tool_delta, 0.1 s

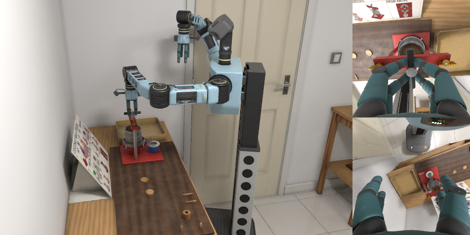R 44 441 1839, 0 100 0, -13 0 -99, 112, tips 19 -66 131, 19 66 131, -19 66 131, -19 -66 131. L -229 695 1650, 0 100 0, -15 0 99, 7, tips 19 11 130, 19 -12 130, -19 -10 130, -19 13 131. Base. Camera 967, 0 40 92, 100 -1 0

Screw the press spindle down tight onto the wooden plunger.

R501500500 L499500499500500501501t500502500i500498500m500498500r500502500
